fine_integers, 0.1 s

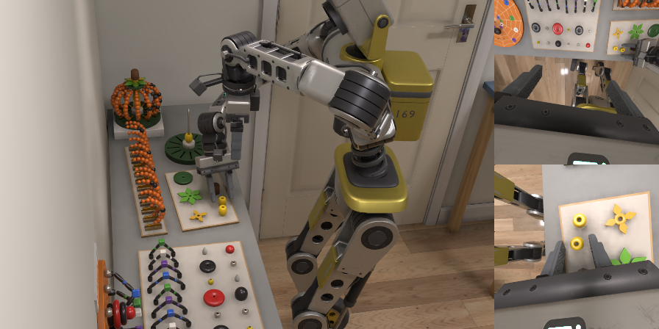R 358 -21 40, -17 44 -88, 94 35 0, 41. L 336 225 408, 0 0 -100, 0 -100 0, 110. Base. Camera 373 1330 1160, -5 -80 -60, -100 2 5
35835,-2097,4030,-15430,-22315,-3815,4081,33596,22452,40776,-31414,-27,-14,11000,0,0,0

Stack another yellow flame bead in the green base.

35835,-2097,2630,-15430,-22321,-3819,4080,33597,22455,40776,-31413,-27,-14,11000,-1,0,-1
